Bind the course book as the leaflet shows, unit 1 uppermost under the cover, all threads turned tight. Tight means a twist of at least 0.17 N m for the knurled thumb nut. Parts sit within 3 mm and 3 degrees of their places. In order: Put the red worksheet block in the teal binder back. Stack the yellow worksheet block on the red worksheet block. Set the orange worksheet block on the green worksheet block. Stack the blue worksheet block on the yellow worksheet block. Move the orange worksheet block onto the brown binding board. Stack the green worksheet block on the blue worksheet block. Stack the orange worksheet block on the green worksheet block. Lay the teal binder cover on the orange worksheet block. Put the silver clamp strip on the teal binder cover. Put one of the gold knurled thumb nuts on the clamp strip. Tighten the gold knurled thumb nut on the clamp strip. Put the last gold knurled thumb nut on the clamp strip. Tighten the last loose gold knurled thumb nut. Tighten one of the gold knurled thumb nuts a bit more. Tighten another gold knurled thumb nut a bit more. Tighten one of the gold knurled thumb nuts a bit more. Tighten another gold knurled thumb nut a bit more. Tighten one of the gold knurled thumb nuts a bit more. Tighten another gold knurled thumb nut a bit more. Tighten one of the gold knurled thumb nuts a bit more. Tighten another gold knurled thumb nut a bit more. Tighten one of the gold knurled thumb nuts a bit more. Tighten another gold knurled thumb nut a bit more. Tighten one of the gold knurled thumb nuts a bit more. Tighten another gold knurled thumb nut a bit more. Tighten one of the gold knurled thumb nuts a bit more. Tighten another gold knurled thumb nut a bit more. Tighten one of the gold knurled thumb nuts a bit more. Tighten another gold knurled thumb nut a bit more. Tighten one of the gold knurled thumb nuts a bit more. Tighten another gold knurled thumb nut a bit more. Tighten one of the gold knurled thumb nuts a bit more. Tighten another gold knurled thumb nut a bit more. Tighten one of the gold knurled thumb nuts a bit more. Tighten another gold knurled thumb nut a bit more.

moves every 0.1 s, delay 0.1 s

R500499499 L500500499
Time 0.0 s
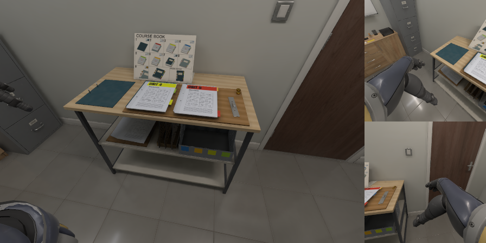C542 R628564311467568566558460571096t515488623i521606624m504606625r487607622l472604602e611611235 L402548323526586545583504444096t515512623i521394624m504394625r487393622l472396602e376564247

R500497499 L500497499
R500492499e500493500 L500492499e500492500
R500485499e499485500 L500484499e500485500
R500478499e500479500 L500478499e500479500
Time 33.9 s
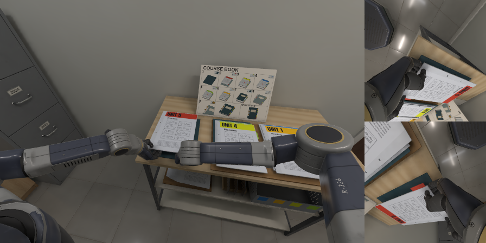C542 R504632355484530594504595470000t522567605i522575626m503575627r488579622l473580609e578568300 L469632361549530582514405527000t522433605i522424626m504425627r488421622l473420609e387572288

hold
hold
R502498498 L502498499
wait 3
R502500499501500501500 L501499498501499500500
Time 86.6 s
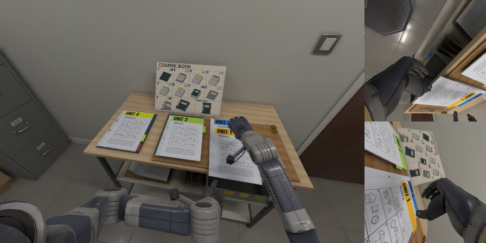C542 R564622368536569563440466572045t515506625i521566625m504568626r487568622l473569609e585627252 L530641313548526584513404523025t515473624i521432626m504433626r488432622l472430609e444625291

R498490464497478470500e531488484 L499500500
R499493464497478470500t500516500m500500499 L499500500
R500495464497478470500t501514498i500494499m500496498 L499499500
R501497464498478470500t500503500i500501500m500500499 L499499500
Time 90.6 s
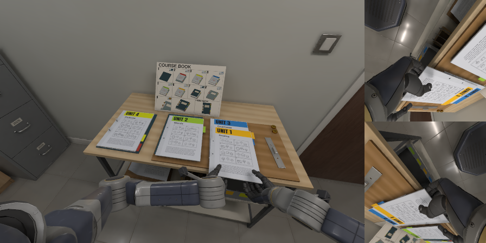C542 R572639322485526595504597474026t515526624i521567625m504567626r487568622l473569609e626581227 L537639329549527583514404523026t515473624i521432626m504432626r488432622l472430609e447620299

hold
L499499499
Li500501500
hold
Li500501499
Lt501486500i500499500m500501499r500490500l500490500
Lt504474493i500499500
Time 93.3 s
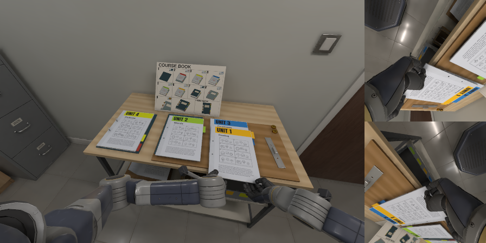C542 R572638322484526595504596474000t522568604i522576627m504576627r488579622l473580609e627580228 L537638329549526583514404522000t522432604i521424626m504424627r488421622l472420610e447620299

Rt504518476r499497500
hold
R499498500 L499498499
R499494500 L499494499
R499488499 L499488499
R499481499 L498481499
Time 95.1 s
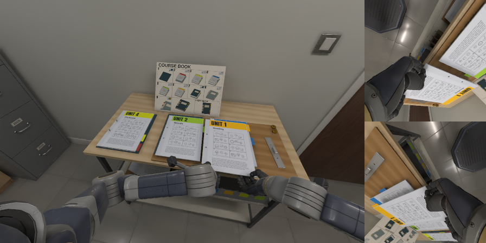C542 R558627324484527595505596473000t522568604i522577627m504576627r487578622l473580609e624580248 L523627331549527583513404523000t522432604i521424626m504424627r488420622l472420610e435619297

R447499507 L447499507499500499500r499505499e453508466
R447499507500500500500 L447499507e454503464
R447499507 L447499507r500506499e455498462
R447500507500500501500 L447499507r501506499e457494460
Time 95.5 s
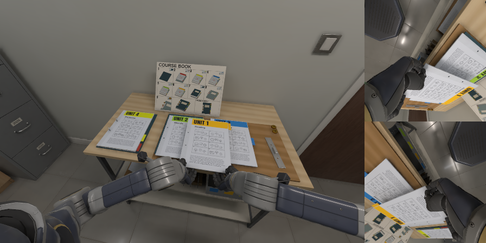C542 R538627328484528595505596472000t522568604i522577627m504576627r487578622l473580609e614587268 L503627334549528582513404524000t522432604i521424626m504424627r487421622l472420610e419621286

R449501506500501501500 L448501507e461490458
R457508505 L457508506e466486462
R468516504 L467515505499500499500e469479473
R479519502 L479518503e474478484
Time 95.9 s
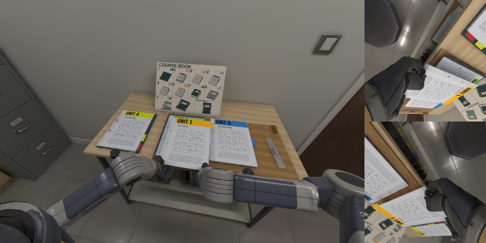C542 R516630331485529595505596472000t523568604i522577627m504576627r487578622l473580609e592593287 L481630337549528582513404525000t522432604i521424626m504424627r487421622l472420609e399614266

R488519501 L488518501e481482491
R495514500500499501500 L494513500e490489495
R499507499 L498507499
hold
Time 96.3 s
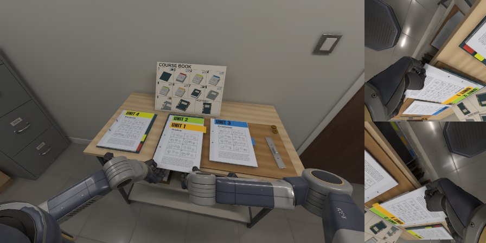C542 R510637332484529594505596471000t523568604i522577627m504576627r487578622l473580609e589596288 L476637338550529582513404526000t522432604i521424626m505424627r487421622l472420609e394609264

hold
L501499499
hold
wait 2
R502500498
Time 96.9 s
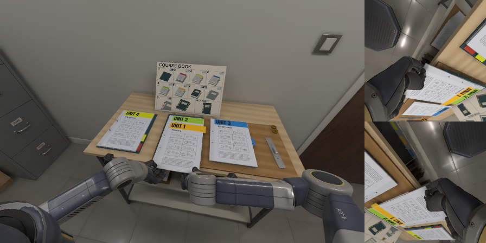C542 R510637332484529594505596471000t523568604i522577627m504576627r487578623l473580609e589596288 L476637338549529582513404526000t522432604i521424626m504424627r487421622l472420609e394610264

L501498499
hold
hold
hold
R501500499500500500500t502510489i500493499m500492498r501500500 L500499499501500500500t502490489i500508499m500508498r500501500
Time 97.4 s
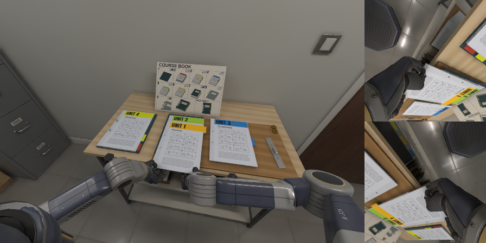C542 R511637332484529594504596471000t523568604i522577627m504576627r487578623l473580609e589596287 L476637338549529582513404526000t522432604i521424626m504424627r487421622l472420609e394610264

Rt500501500i500499500m500499500r500500501 Lt501500500i500501500m500501500r500501500
Rt500499500i500502500m500502500r500502500l500502500 Lt500501500i500499500m500499500r500499500l500498500
Rt500498501i500503500m500503500r500503500l500503500 Lt500503501i500497500m500497500r500497500l500497500
Rt500497500i500504499m500504499r500504499l500505500 Lt500503501i500496500m500496500r500496500l500495500
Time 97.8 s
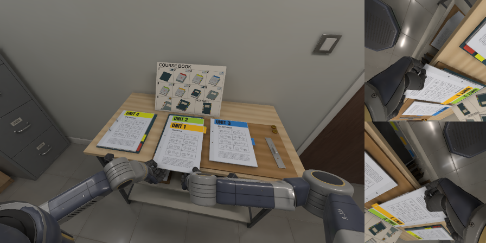C542 R511637332484529594505596471000t522566605i522579627m504578627r487580623l473582609e589596287 L476637339549528582513404525000t522434605i521421626m504422628r487420622l472419610e394610264

Rt498481510i500505499m500506499r500507499l500508500 Lt497519510i500494499m500494499r500492500l500492500
Rt495463517i499501500m500502499r500504499l500503500 Lt495531516i500496499m500497498r500495500l500495500
Rt494463516i499495500m500497499r500500499l500499500 Lt495531514i500501499m500502498r500499500l501500500
Rt496473509m500494499r500495500 Lt496527510i500505500m500506499r500504500l500504500
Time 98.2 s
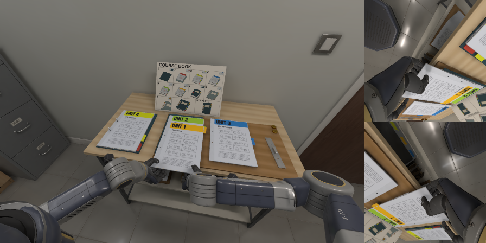C542 R511638332484529594505596471031t518534621i521581626m504581626r487585622l473586609e589596287 L476637338549528582513404525029t518461619i521417625m504418626r487413622l472412610e394610264

Rt498486503i500495499m500495499r500494500l500496500 Lt498518505i500507500m500507500r500506500l499502500
Rt499493501r500493500l500494500 Lt499512503i500506500r500506500l499503500
Rt499496501r500495500l500493500 L501500499t499506501r500506500l500507500
Rm500499500 Lm500503499r500505500
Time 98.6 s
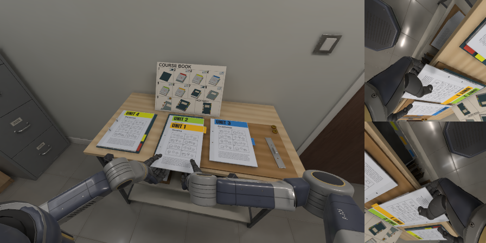C542 R511637332484529594505596471040t515520624i521576625m504576625r487577622l473580609e589596287 L476637338549528582513404525041t515480625i521424625m504424626r487421622l472418610e394610264

R501500499 Lt500502500
R500501497t500499500 L500500497t500501500
R500503494 L500502494
R498502485 L498502486m499502500e494494492
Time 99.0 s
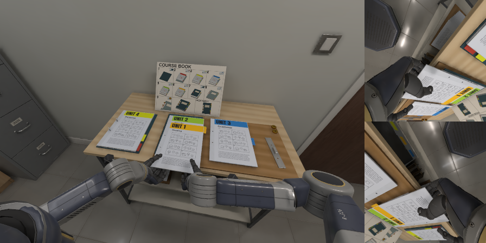C542 R511638331484529594505596471041t515519624i521576625m504575625r487576622l472578609e589596287 L476638338549528582513404525041t515481625i521425625m504425625r487423622l472422610e394610263

R496501473 L496500474e485482490
R494500468 L494500467e481474490
R495499469 L494500468e483474491
R497499478 L497500478m501499500e489483494
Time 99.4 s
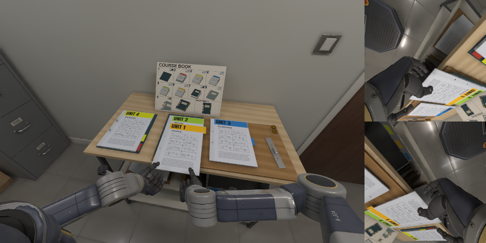C542 R509639319484529594505596471042t515518624i521576625m504575625r487576622l472578609e587600287 L474638326549528582513404525040t515481625i521425625m503427625r487424622l472422610e386600258

L499500490e497493498
R500500498 Le499498501
Lm500499500
hold
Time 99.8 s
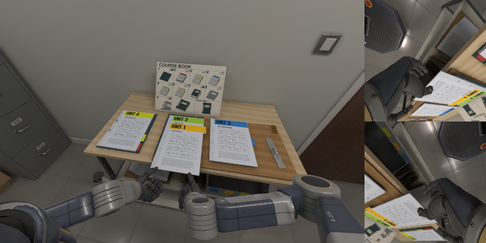C542 R508638317484529594505596471042t515518624i521576625m504575625r487576622l472578609e585601287 L473638323549528582513404525041t515481625i521425625m504425625r487424622l472422610e385598257

Rt515513500i500492500m500492500r500490500l500489500
Rt515520498
Rt514531490r500491500l500492500
Rt509531486
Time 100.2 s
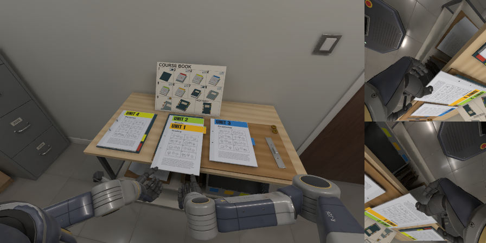C542 R508638317484529594505596471015t530538622i521568625m504568625r487566622l472568609e586601287 L473638323550528582513404525041t515481625i521425625m504425625r487424622l472422610e385598257

Rt507527486
Rt505520489
hold
Rt502506496
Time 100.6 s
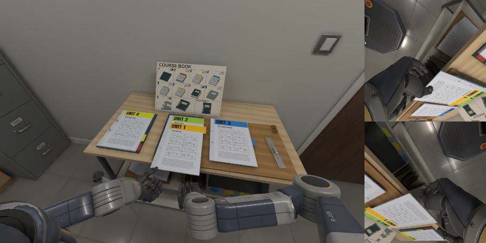C542 R508638317484529594505596471000t537567607i521568625m504567625r487565622l472567609e586601287 L473638323549528582513404525041t515481625i521425625m504425625r487424622l472422610e385598257

Rt502502498
hold
Rt502500500
hold
Rt502500500
R502497503500503503500 L502499499t500495500i500505500m500505500r500505500l500504500
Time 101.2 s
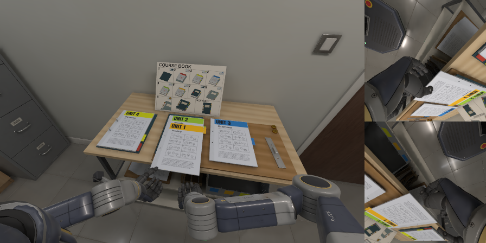C542 R508638317484529594505596471000t540569605i521568625m504567625r487565622l472567609e586601287 L473638323549528582513404525041t515481625i521425625m504425625r487424622l472422610e385598257

R504492510500507508500t502500499 L504500499
R506486519501512515500 L508500498t500495500i500505500m500505500r500505500l500504500
R509479527501518522500t502500499 L511500497t500499500i500501500m500501500r500505500l500505500
R511476532501521527500 L514500496t500492498i500504499m500502499
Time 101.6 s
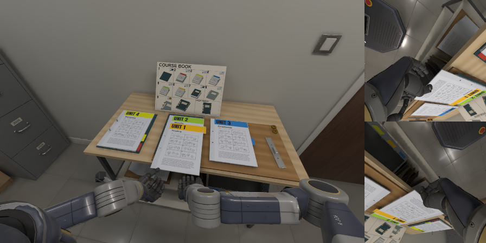C542 R511632325496526596479594473000t543569604i521568625m504567625r487565622l472567609e590603283 L476638323550528582513404525031t515476625i521430625m504430625r487430622l472427610e387601260

R512478534501522528500t502500500 L518501496500499500500t500498500i500503500m500502500r500502500e516520511
R513480535501522527500t502500500 L521501495t500494499i500503500m500502500e519524511
R515481535501522527500 L522501495t501489497i500506499m500504499e521523512
R516483535501522528500t502500499 L522501495501500500500t500502500i500499500m500501500e522522513
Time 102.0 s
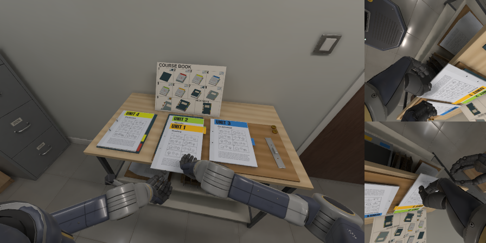C542 R518624341517528594436576489000t545569604i521568625m504567625r487565622l472567609e592609275 L484639321549528583513404525020t516469623i521435625m504433625r487432622l472430610e395611265

R517485536501522528500 L523501495i500498500e523521512
R519487536501522527500t502500499 L523501495i500497501e524520510
R520489536502522527500 L522501495e525519508
R521492536502522527500t502500499 L522501495e526519506
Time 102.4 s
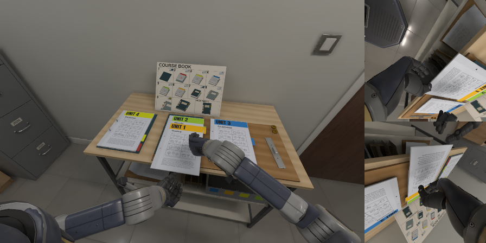C542 R526619357535539586411542517000t547569603i521568625m504567625r487565622l472567609e589615271 L494640319549528583513404524026t515474624i521433625m504433625r487432622l472430610e405619269

R522493535501521527500 L523501495e527518504
R522495535502521527500t502501499 L523501495501500500500e527517502
R524498535502521528500 L522501495e527516499
R524501535502521528500t502501499 L522501495
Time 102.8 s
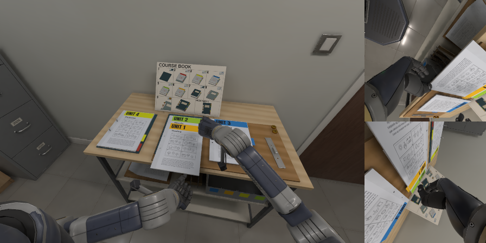C542 R535617370541552575410509544000t549570602i521568625m504567625r487565622l472567609e585618270 L503640318549527583513404524026t515474624i521433626m504433625r487432622l472430610e414625270

R525502535503521528500 L522501495
R525504535503521528500t502500499 L522501495
R526506534504520528500 L522501495501499500500e530514486
R527509534504520528500t503500499 L522501495e531514481
